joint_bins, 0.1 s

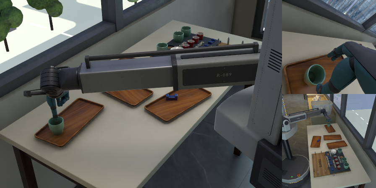R joints -58 86 271 -37 -81 86, 550 611 925, 0 0 -100, 92 -39 0, 76, tips 15 2 122, 24 93 122, 7 93 123, -9 32 78, -18 32 70. Torso joints 680. Base. Camera -591 925 1755, 71 -43 -56, -53 -85 -2

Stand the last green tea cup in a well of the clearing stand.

128 128 128 128 128 128 208 128 128 128 128 128 128 128 128 128 128 128 128 128 128 128 128 125 135 128
